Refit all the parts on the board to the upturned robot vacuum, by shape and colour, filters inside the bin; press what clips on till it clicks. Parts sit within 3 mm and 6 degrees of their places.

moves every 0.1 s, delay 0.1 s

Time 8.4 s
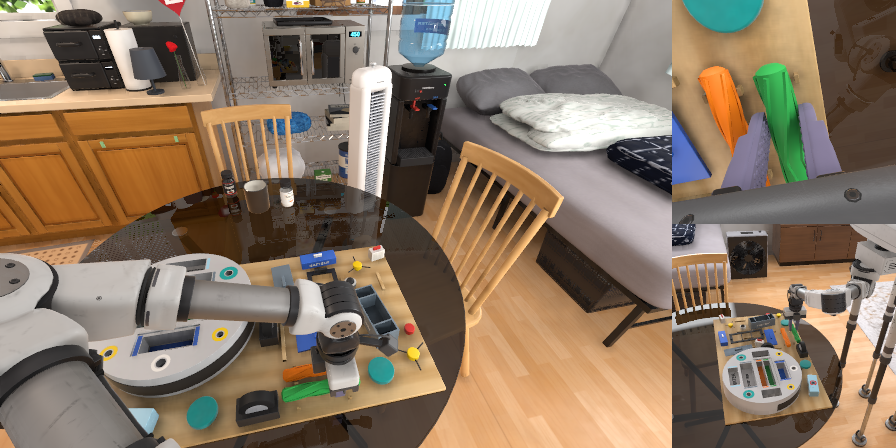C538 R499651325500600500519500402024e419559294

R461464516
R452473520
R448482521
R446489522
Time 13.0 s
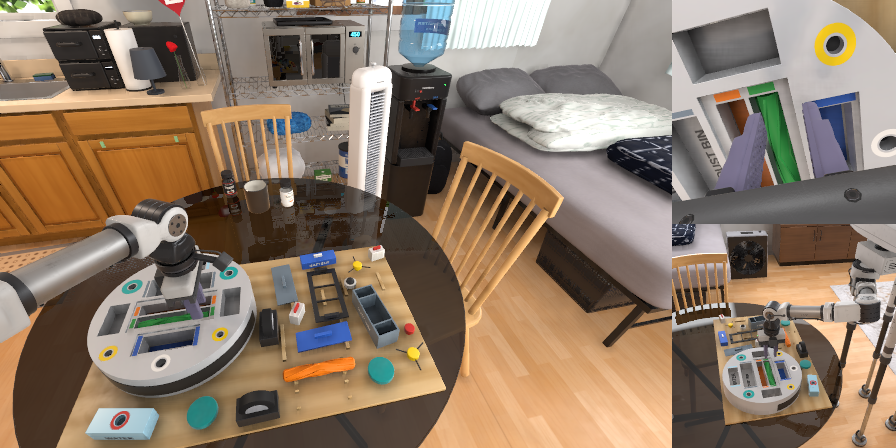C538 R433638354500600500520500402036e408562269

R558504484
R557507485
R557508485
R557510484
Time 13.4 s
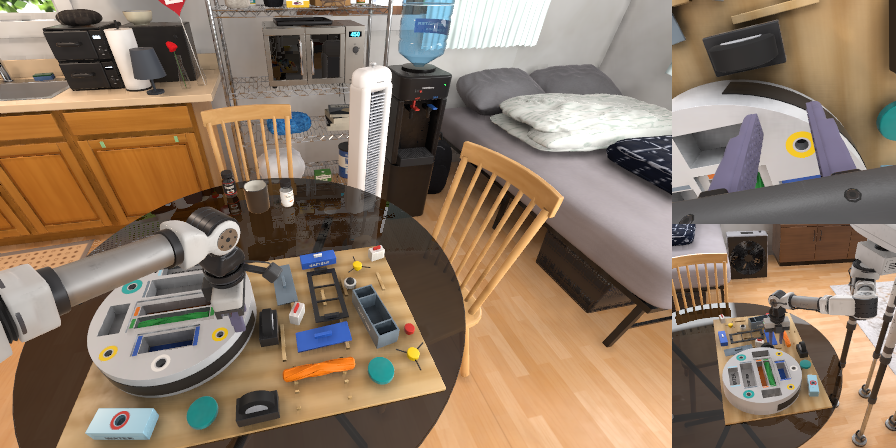C538 R457640348499600500520500402036e410560275

R557510485
R556511485
R555512485
R552513486499500499500
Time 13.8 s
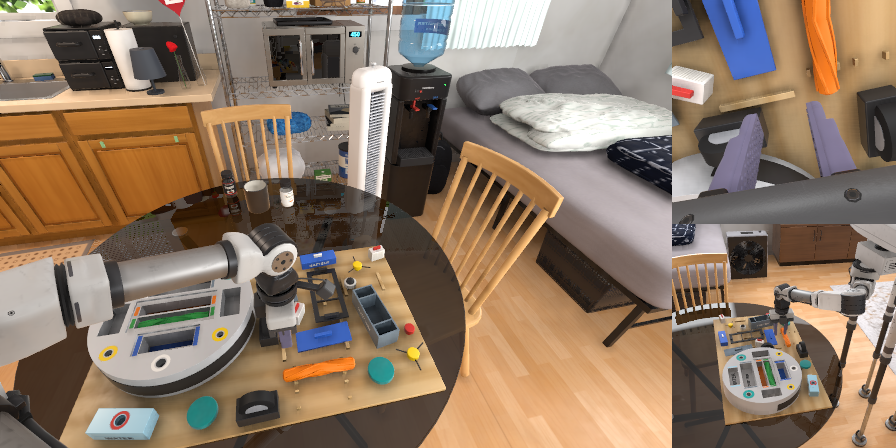C538 R483645340499600500519501402036e415560287

R546513487
R534512490
R522510494500500500500
R511505497
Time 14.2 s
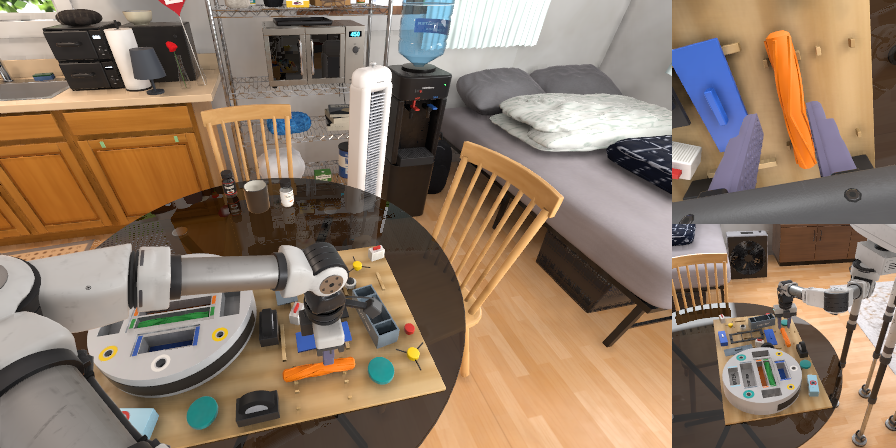C538 R498650336500600500520500402036e421562299

R504502499
hold
hold
R500507501
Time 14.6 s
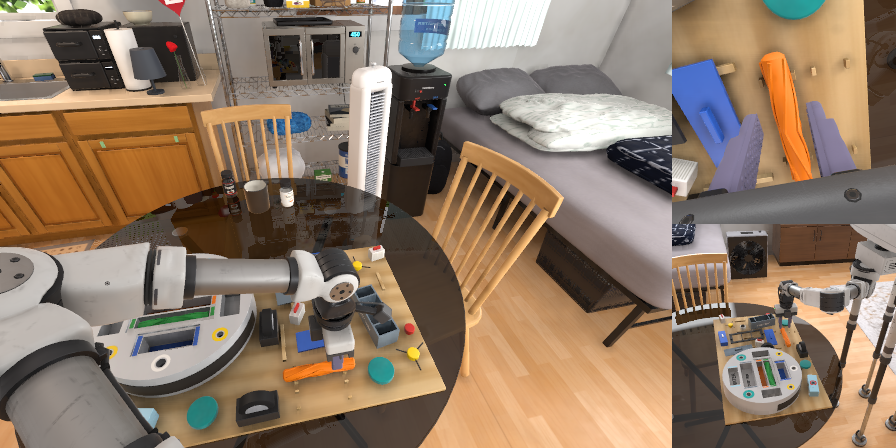C538 R499651336500600500520500402036e422563299

R500515501
R500521500
R499521500
R500517500
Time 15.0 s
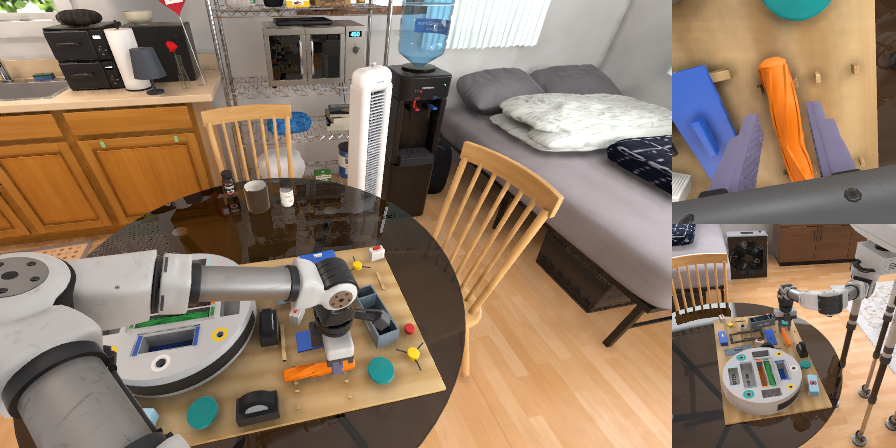C538 R499658336500600500520500402036e422567301

R500512500
R500506500
hold
hold
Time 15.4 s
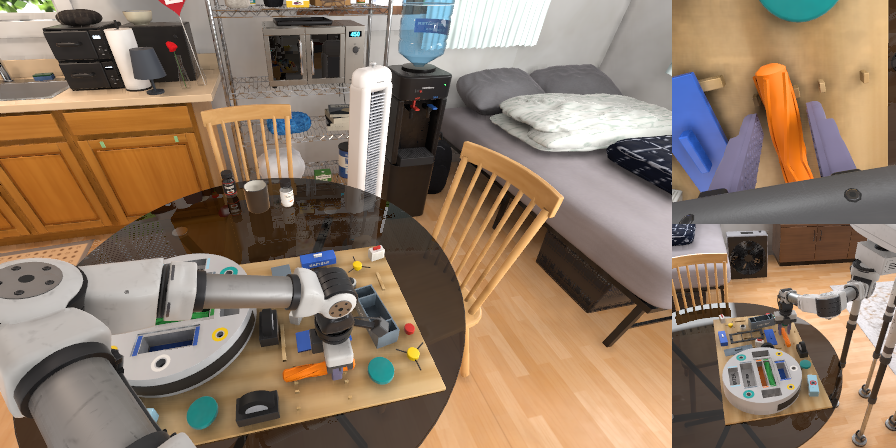C538 R499661336500600500520500402036e423569302

R500500500500500500464
hold
hold
hold
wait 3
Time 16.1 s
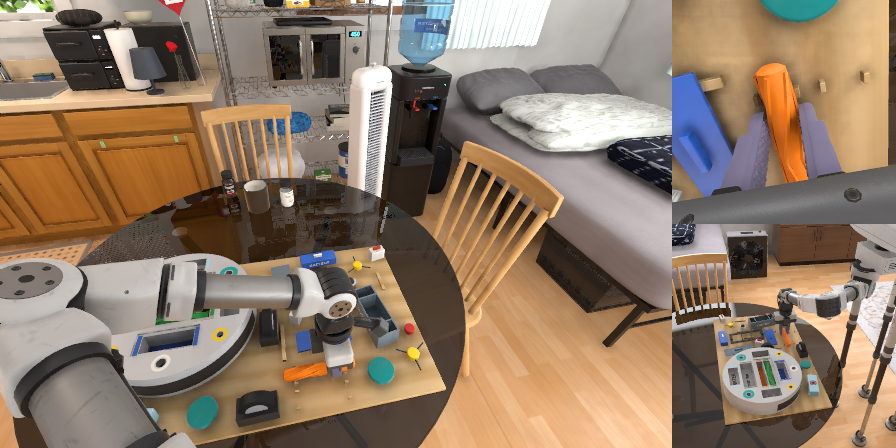C538 R499661336500600500520500402024e423569302

hold
R499490500
R496480501
R488470505e493485485
R480466508e489484478
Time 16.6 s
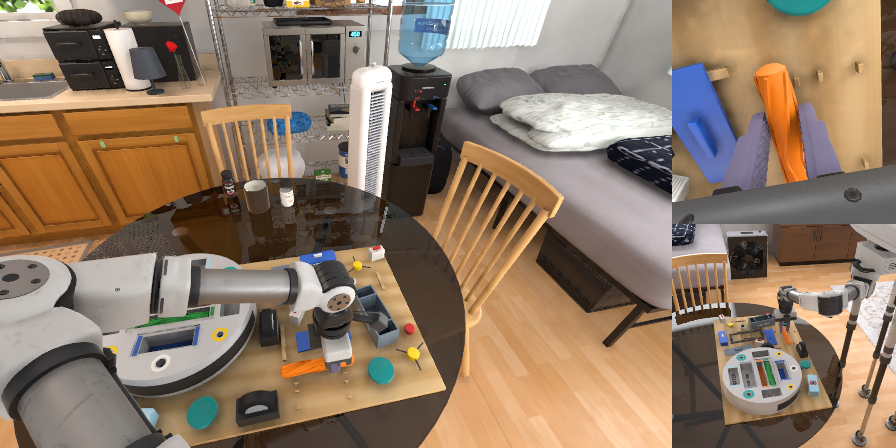C538 R497654337500600500519500402024e421565299

R468466512
R458471515
R451478518
R449483519
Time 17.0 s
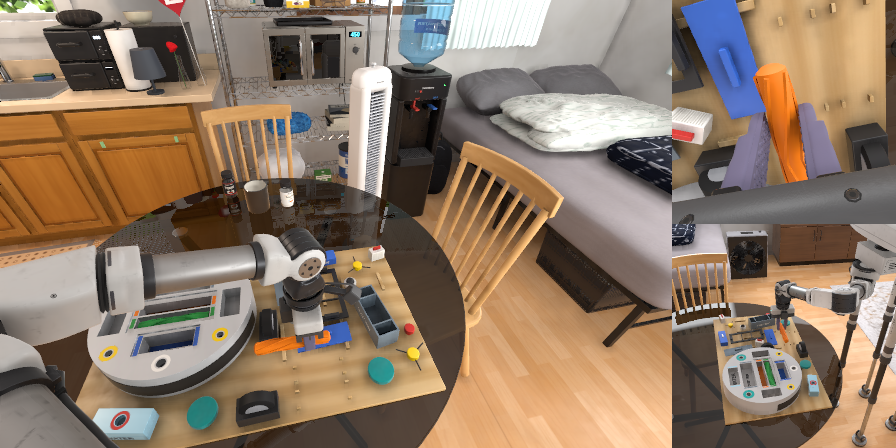C538 R481642343500600499520499402024e415559286

R448488519
R447491519
R446494519
R446495519
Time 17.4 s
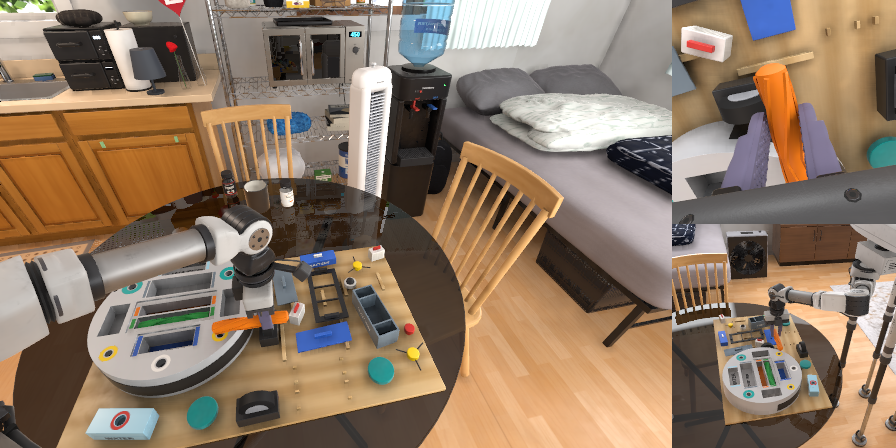C538 R459638351500600499519499402024e411560277

R446497519
R447499519
R446501520
R447502520
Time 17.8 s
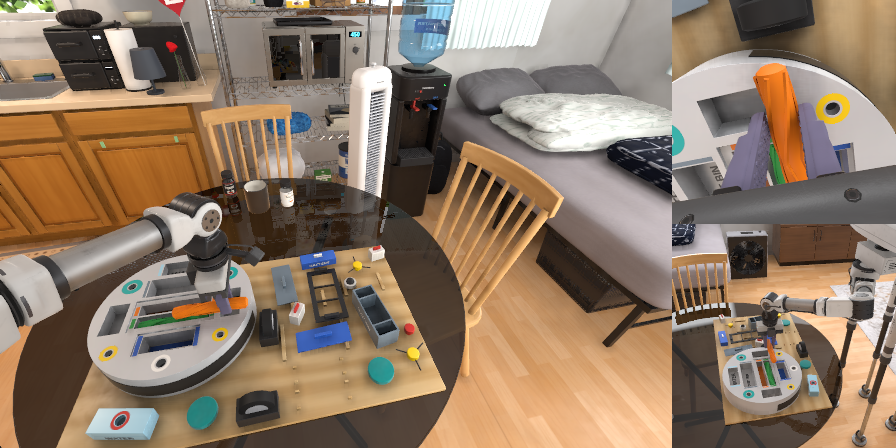C538 R434637359501600499520499402024e409563275

R451505518
R458508515
R470511511
R481511507
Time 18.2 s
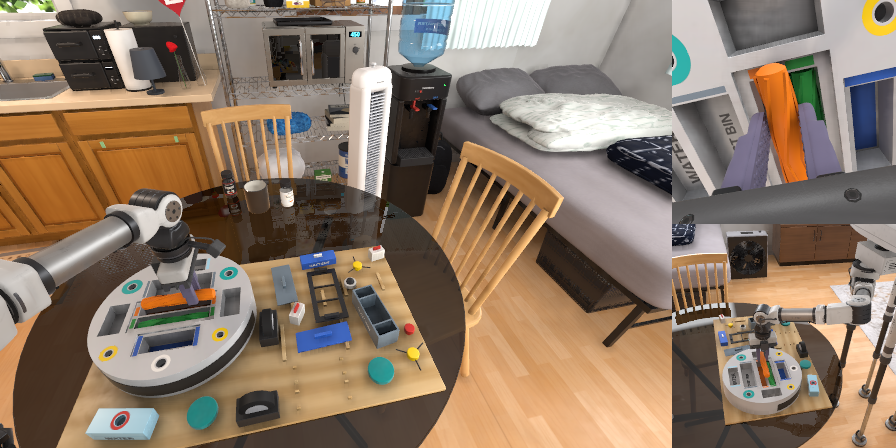C538 R419640365501600499520499402024e409567277

R492507504
hold
hold
hold
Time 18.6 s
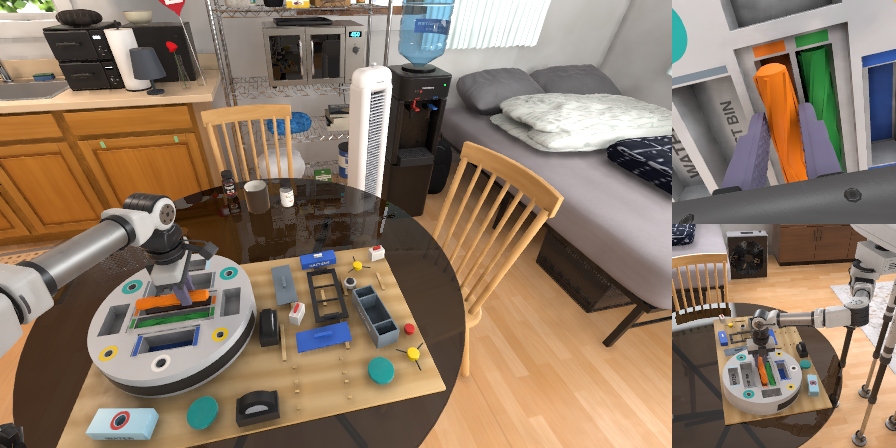C538 R417642366500600499520499402024e409569278

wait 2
R500502500
R500505500
R500508500
R500508500
R500508499
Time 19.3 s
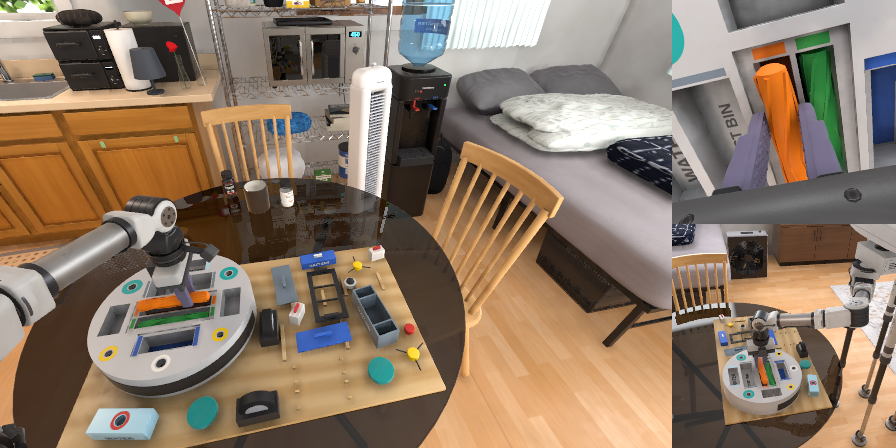C538 R417645366500600499520499402024e409570278

R500507499
hold
hold
hold
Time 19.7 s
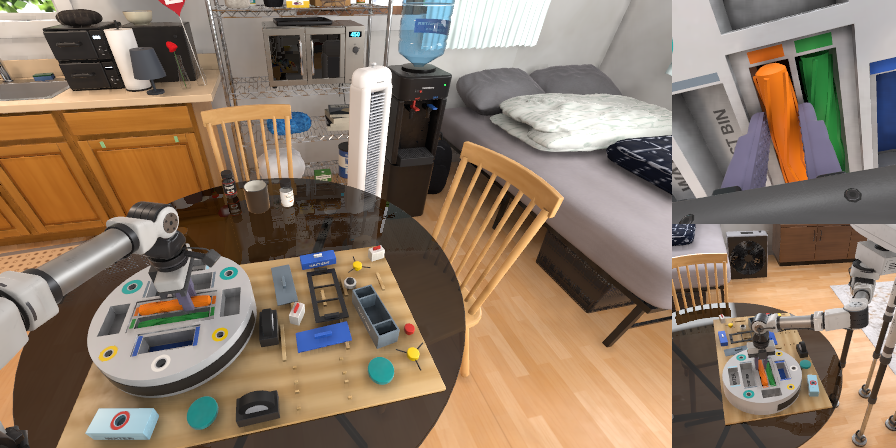C538 R417647365500600499520499402024e409571278

R500500501500500500510
R500500501500500500506
R500500500
hold
hold
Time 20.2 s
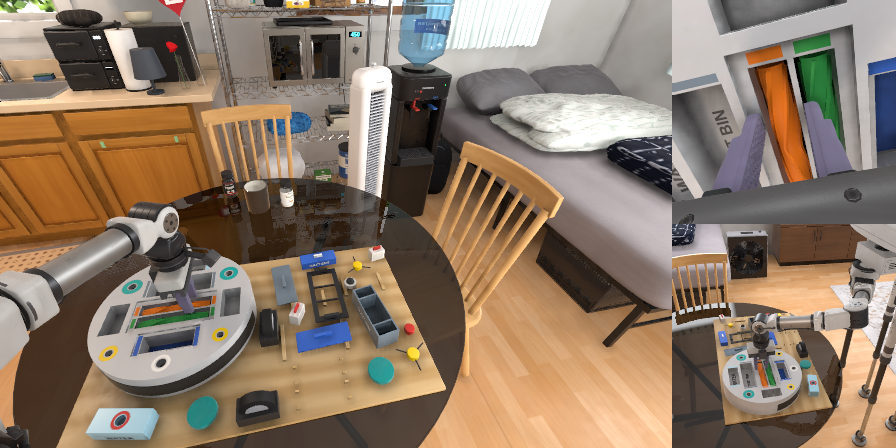C538 R417647365500600499520499402030e409571278

hold
hold
hold
hold
R502491501
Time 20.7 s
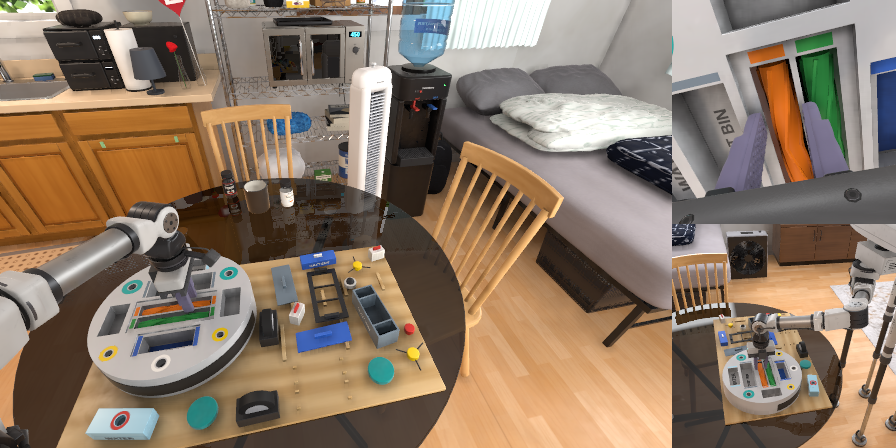C538 R417647365500600499520499402030e409571278

R506482501
R517478504
R528481507499500500534
R541488512
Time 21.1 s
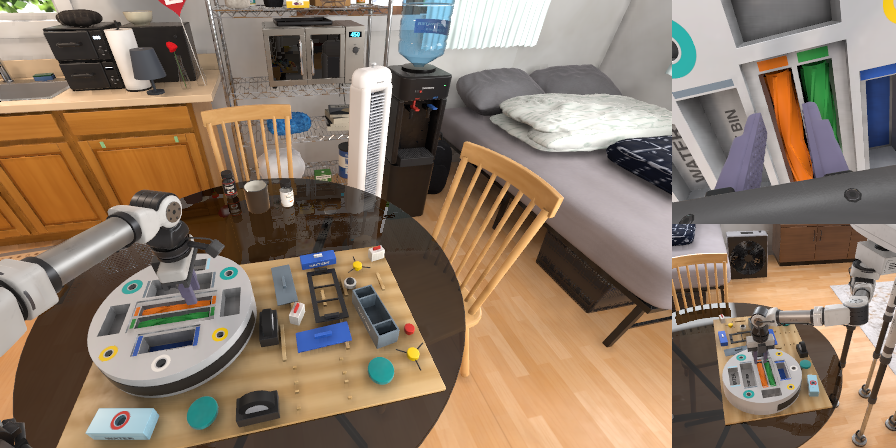C538 R424639367500600499520499402030e410567280

R549495514499500500500
R553502514498500500500
R555505514
R555508514499500499500
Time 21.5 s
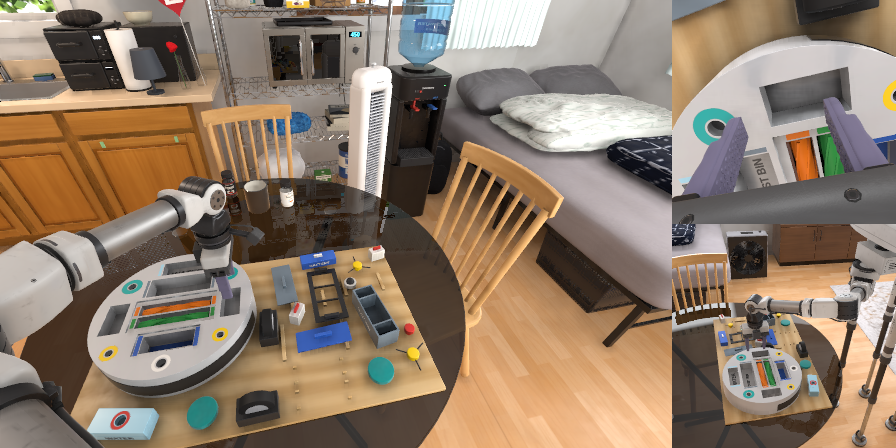C538 R448639374500600497520497402064e416566291

R554510514499500499500
R554511515
R554512515499500500500
R553513515498499499500
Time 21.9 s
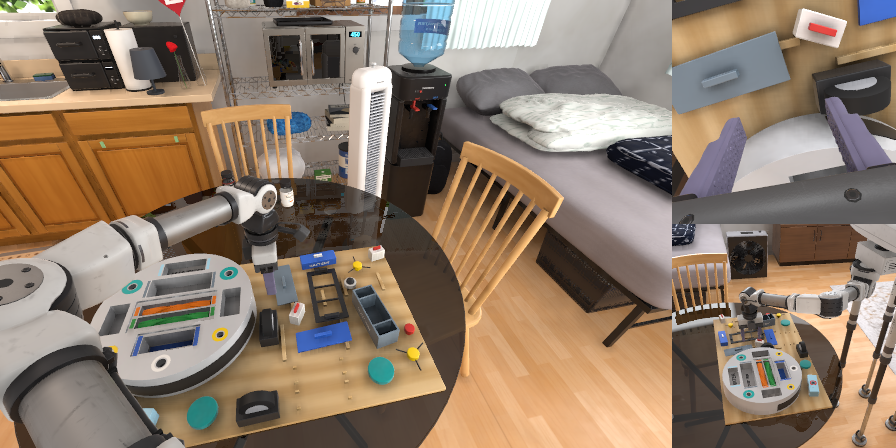C538 R467643379501600495520495402064e424568304

R552514514
R548514513499500500500
R543513511
R532512508
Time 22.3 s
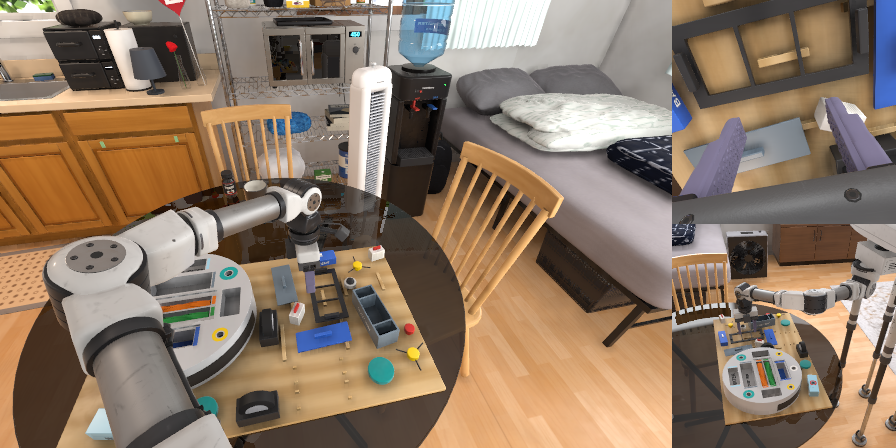C538 R487649384501600493520493402064e435572317

R521510506500500499500
R509505503
R503502501
hold
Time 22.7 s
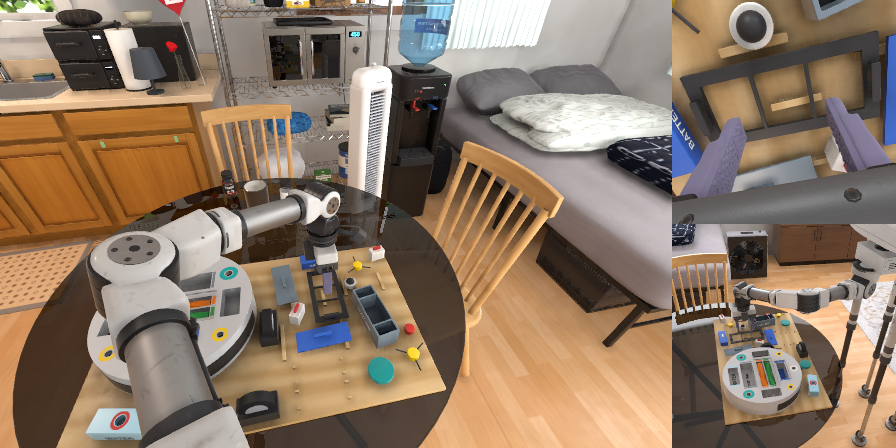C538 R493652386501600493520493402064e439574320

hold
R500512499499500500500
R500524497
R500527498
R500520499
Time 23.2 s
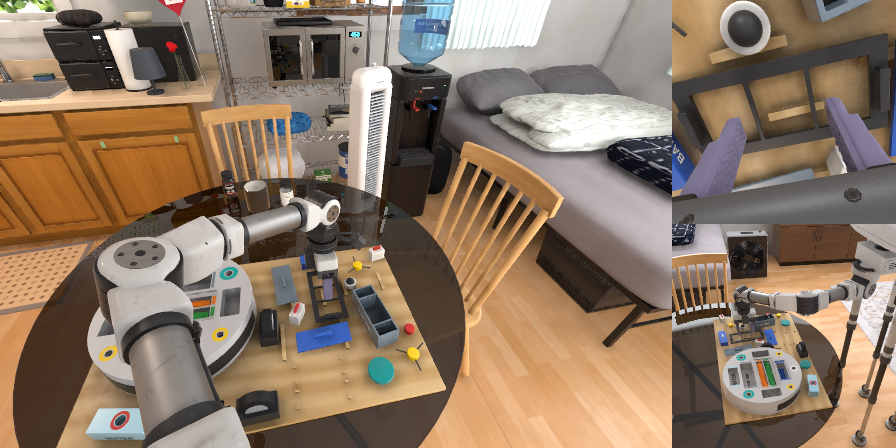C538 R493659385501600492520492402064e439578320

R501511500
R500504500
hold
R500500500500500500460
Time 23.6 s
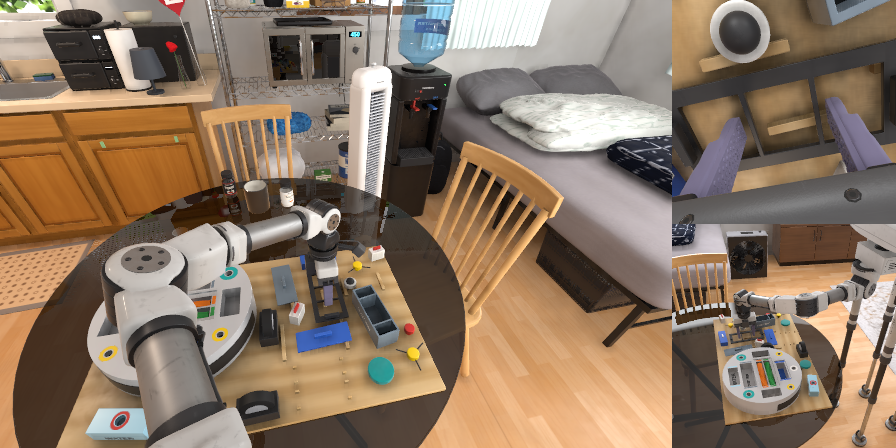C538 R493662385501600492520492402064e439580320

R500500500500500500460
R500500500500500500460
hold
R500500500500500500460
R500500500500500500490
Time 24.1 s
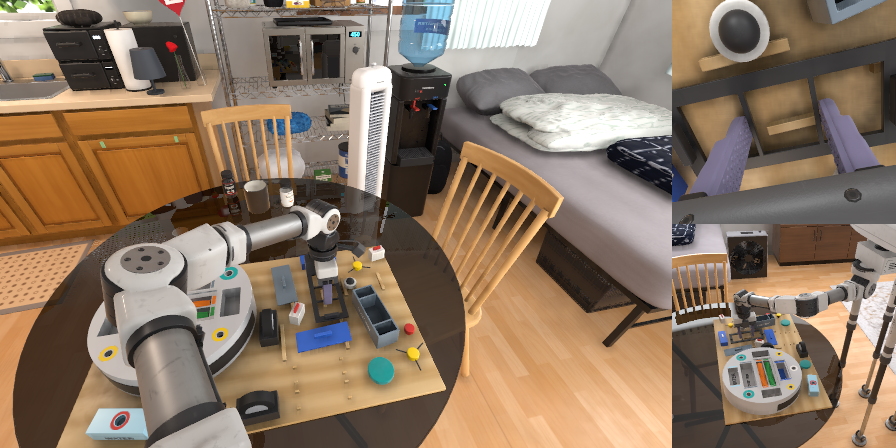C538 R493662385501600492520492402053e439580320

R500500500500500500490
R500500500500500500490
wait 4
R499490500500499500500
R496480499500498500500
R489471496500494500500
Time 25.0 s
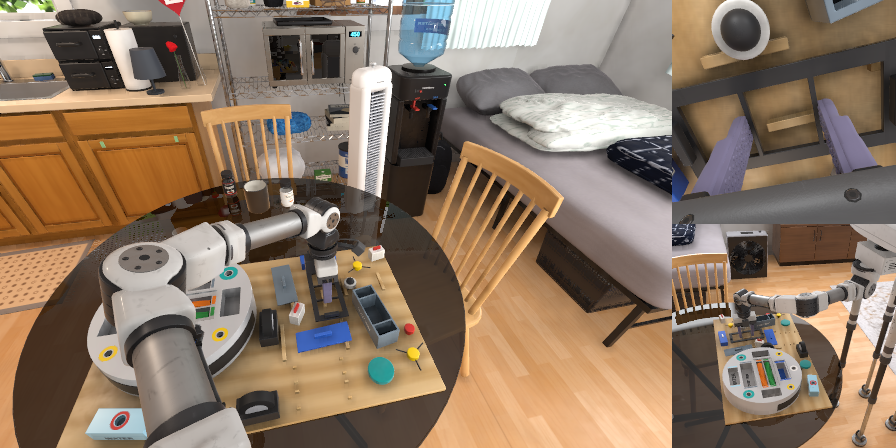C538 R492658385501600492521492403053e439577320

R482468494500490500500
R473470492501485500500
R468475490501483500500
R464481489500481500500
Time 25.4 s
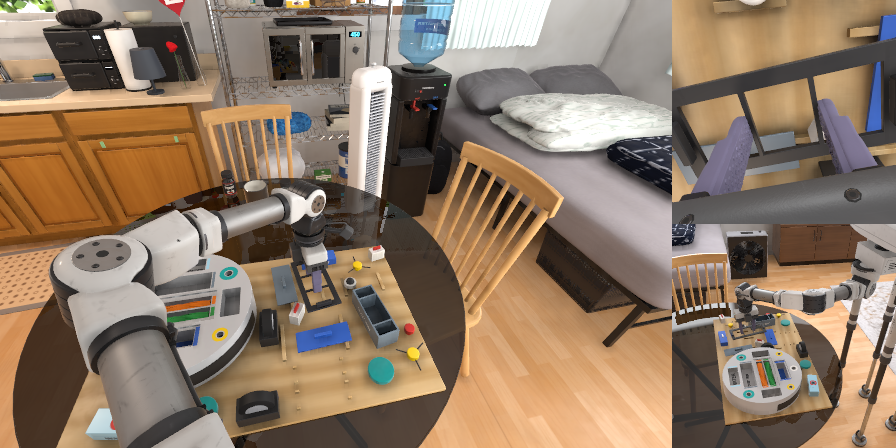C538 R480645381503600494542494410053e431570312

R464485490500480500500
R464489489500480501500
R463491489501480501500
R463493489501480501500
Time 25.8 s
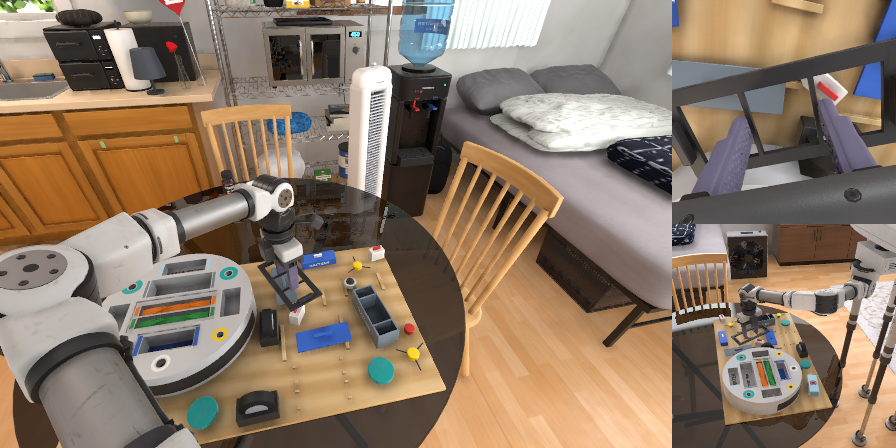C538 R465641377503600496567495426053e423565302

R462495489500480501500
R462496489500480501500
R462496489501480501500
R463497489501480501500
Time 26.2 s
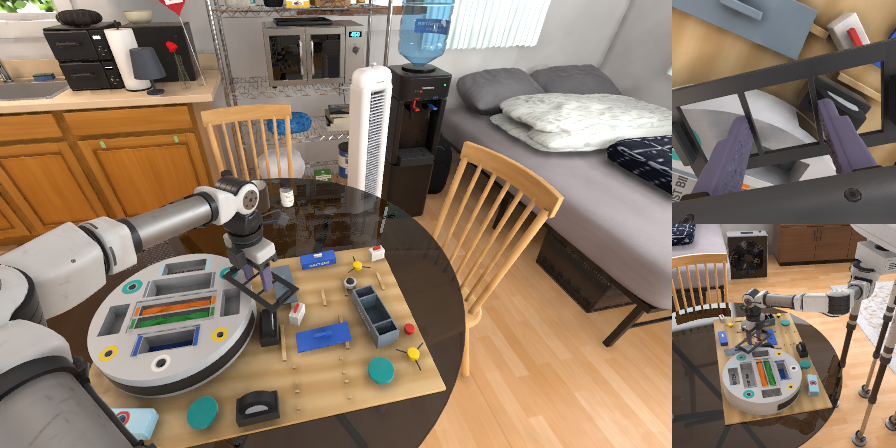C538 R450639372503600498585496448053e417562292

R462498488500480501500
R462499489500480501500
R462500489500480501500
R463500489500480501500
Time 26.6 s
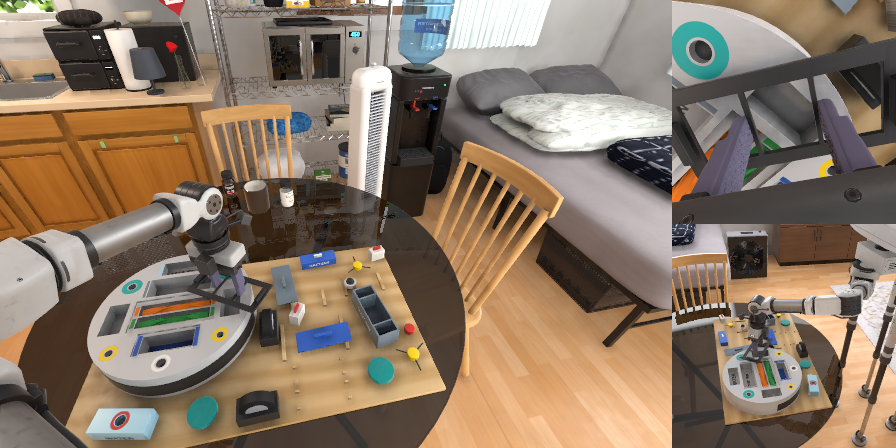C538 R436639368502600499596497471053e413561283

R462501488500479501500
R462502488501479501500
R463503489500480501500
R465505490500482501500
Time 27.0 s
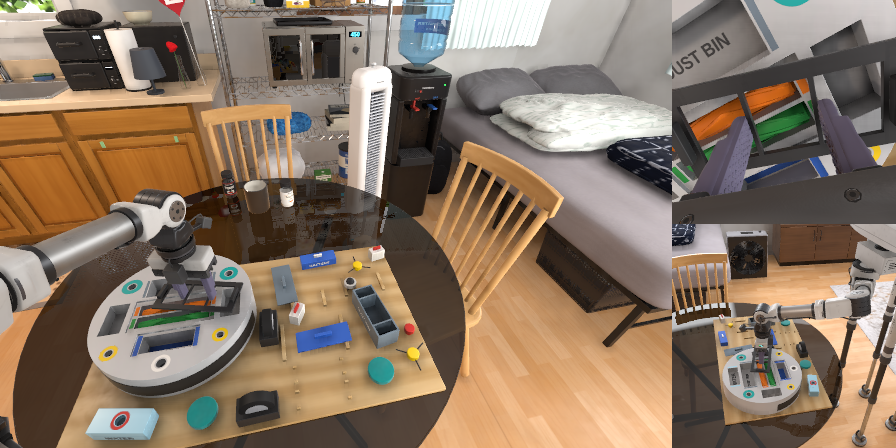C538 R421640363501600500600499500053e411560276

R469507491500484501500
R477509492500488501500
R485509495500492501500
R493506498500496501500
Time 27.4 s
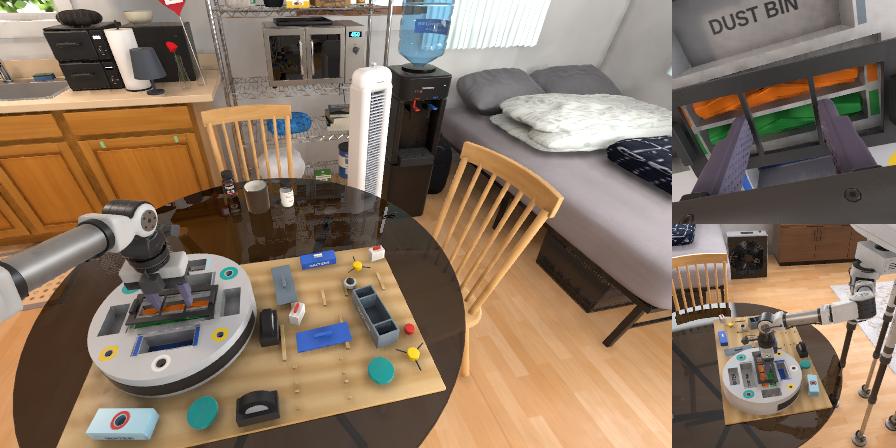C538 R411643360500600500598500518053e409562273

hold
R500500500
R500500500500500500500
hold
R501502499
R501503499
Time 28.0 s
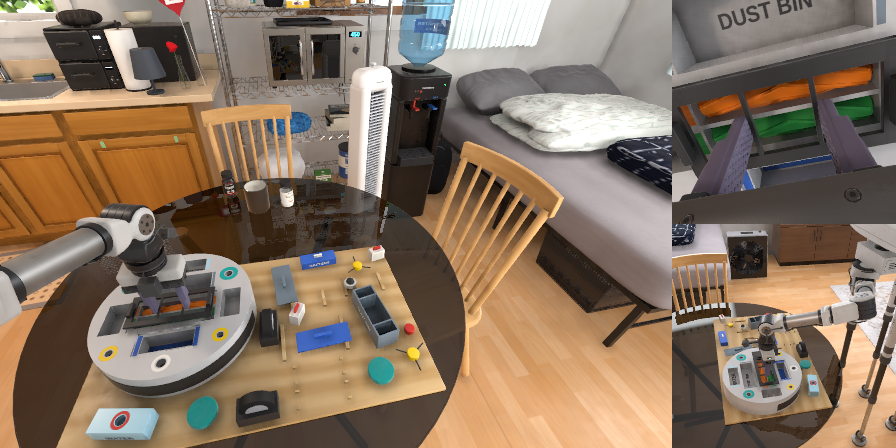C538 R410644360500600500598500520053e409562273

R501504499
R500504500
R500505500
R500505500
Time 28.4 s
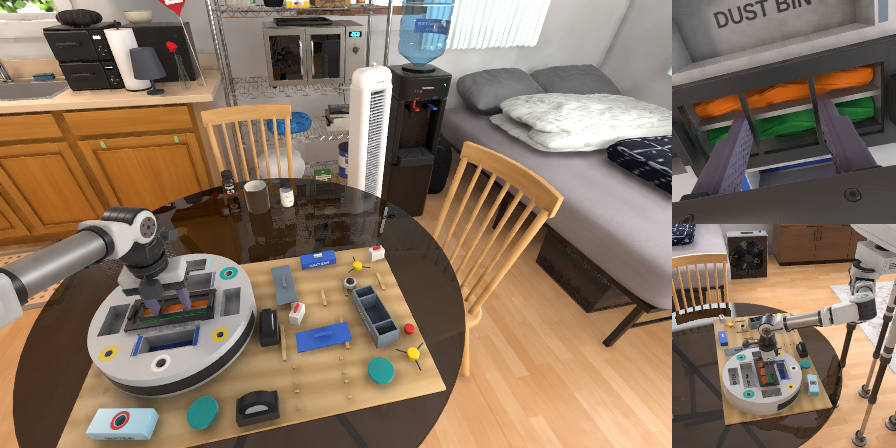C538 R410646360500600500598500520053e409563273

hold
hold
hold
R501505500
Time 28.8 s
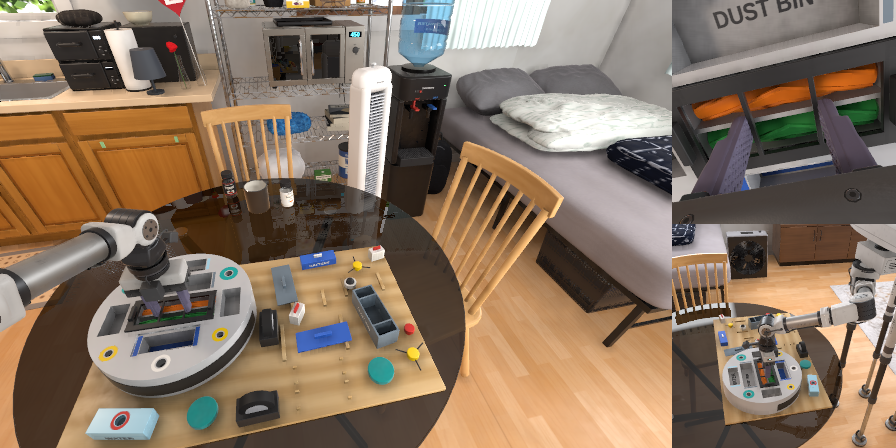C538 R410646360499600500598501519053e409563273

R501510500
R500513500
R499515499
R500518499
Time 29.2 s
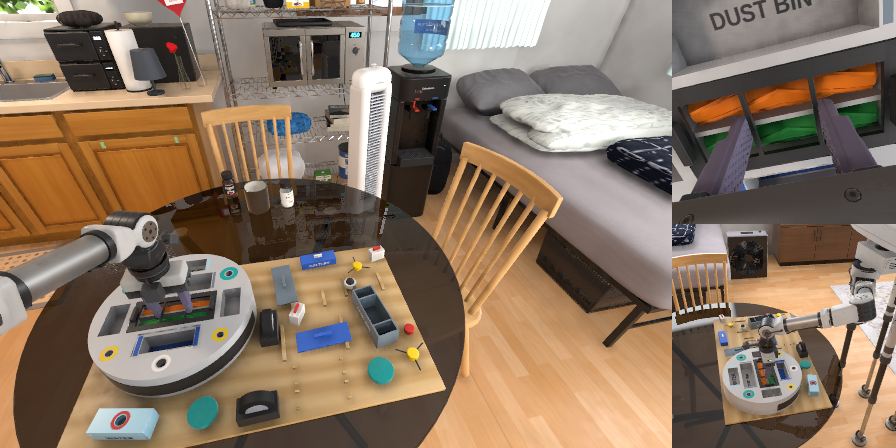C538 R410647360500600501598500519053e408564274

R500522499
R500523499
hold
hold
R499511499
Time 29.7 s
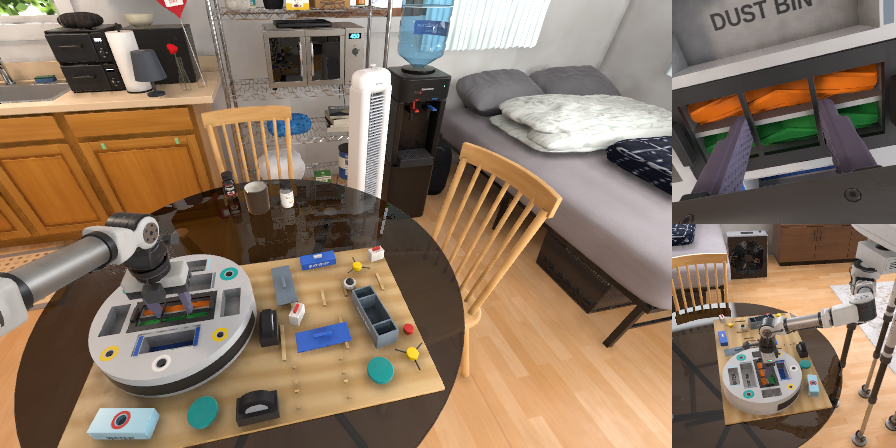C538 R410647361499600501598500519053e408564274

R500502499499500499510
R500500499
hold
hold
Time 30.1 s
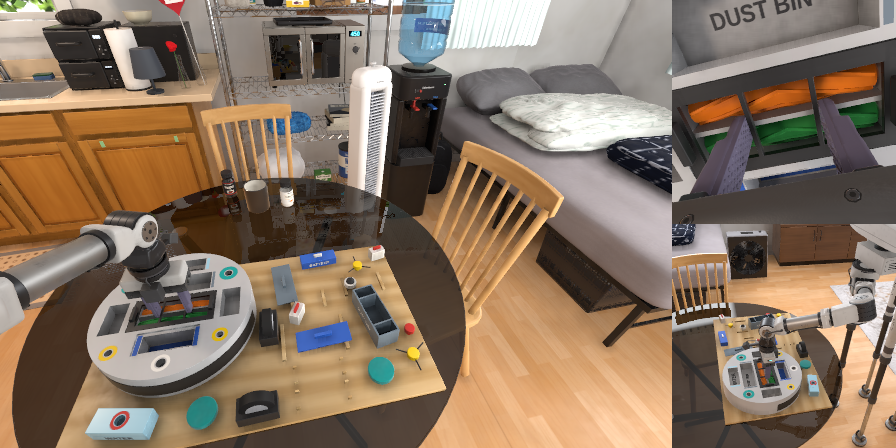C538 R410647359500600501598500519063e409563273

hold
hold
R501491501
R503483502500502500500
R509479507500506500500
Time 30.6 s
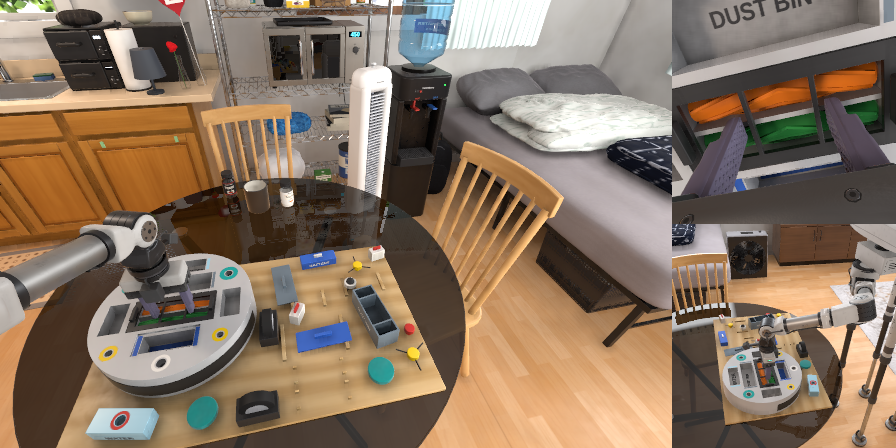C538 R411644360500600500598500519063e409562273

R517483512500510500460
R525488518500514500460
R531493523500517500460
R534497525500519500463
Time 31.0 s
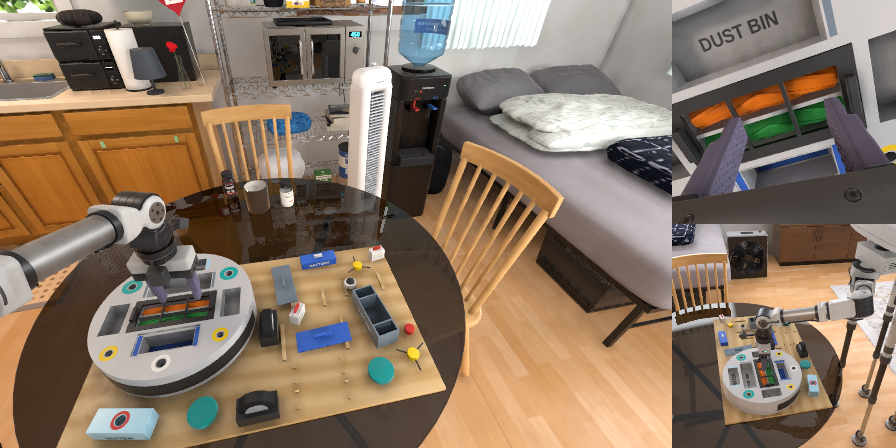C538 R420638367500600500600500500043e412560279

R535500525500519500500
R535503525500519500500
R534504525500519500500
R534505525500520500500
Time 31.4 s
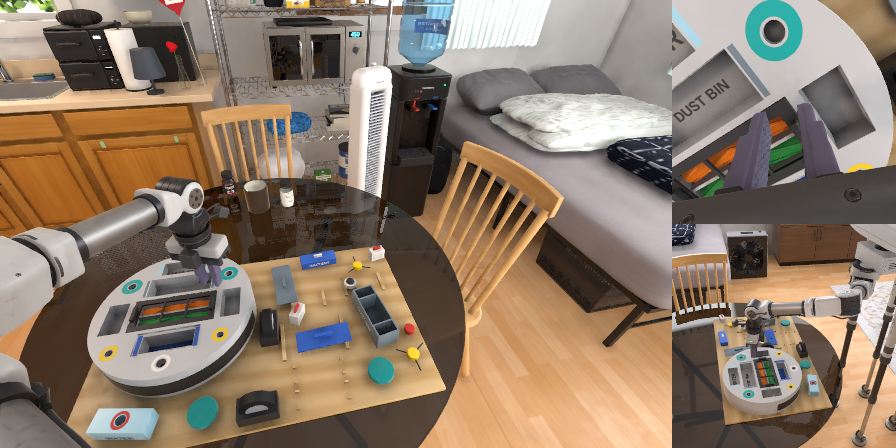C538 R433639376500600500597500476020e416563291

R534505525500520500500
R535506525500519500500
R534505525500519500500
R534506525500519500500
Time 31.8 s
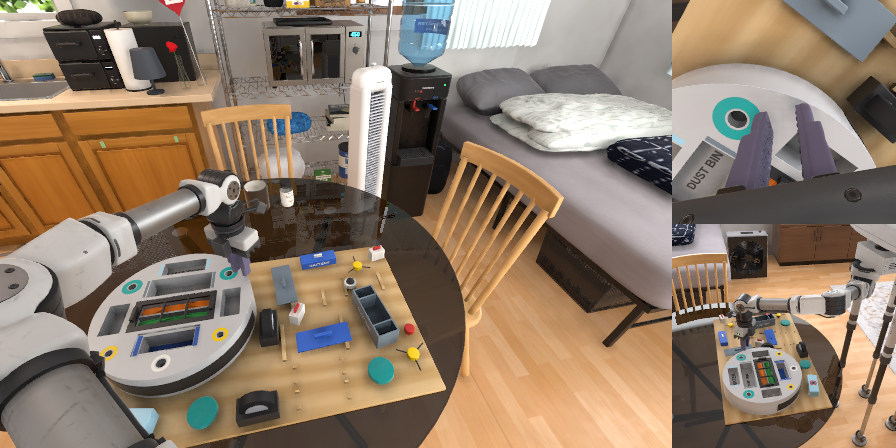C538 R447641386500600499587499450020e423566303

R534506525501519500500
R534506524501519500500
R535506524500519500500
R535506525500519500500
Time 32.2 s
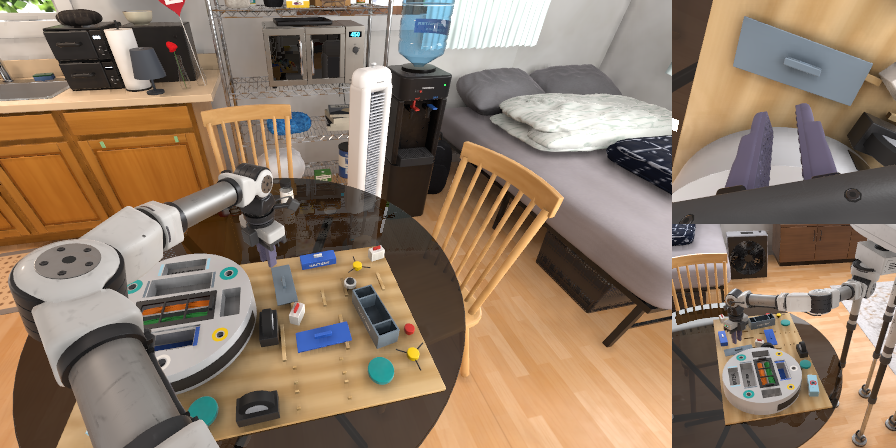C538 R461643396500600500570499428020e433571314

R534506525500520500500
R534507525501520500500
R534507524501519501500
R531507523500517501500
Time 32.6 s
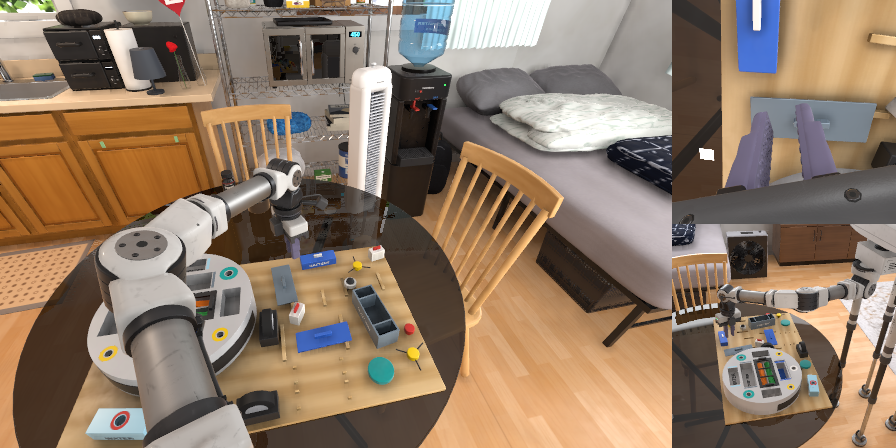C538 R477646408500600499544499410020e446575324

R527506520500515500500
R520506515501512500500
R514505510501508500500
R507503506500504500500
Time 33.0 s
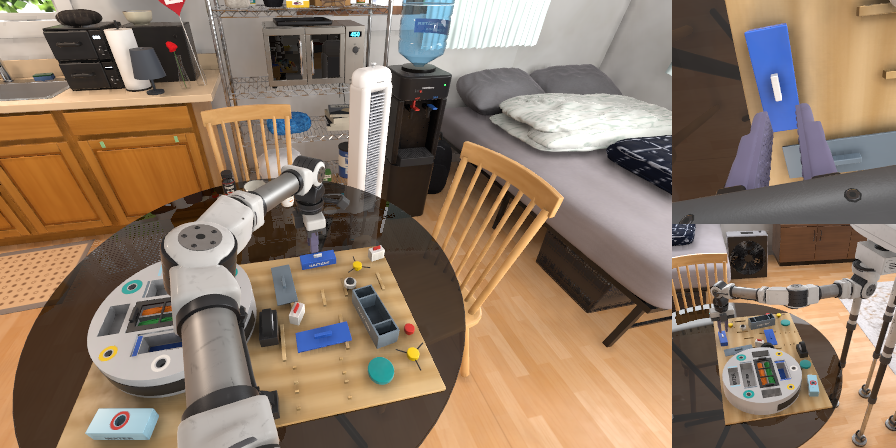C538 R485648414500600499528499404020e456578330

hold
R500500500
hold
R500502500
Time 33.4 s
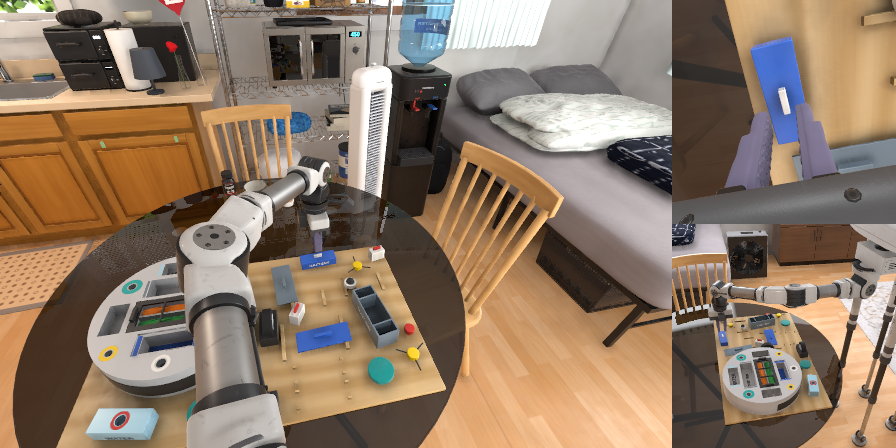C538 R486649415500600499526499404020e458579331

R500511500
R500520500
R500522500
R500517500
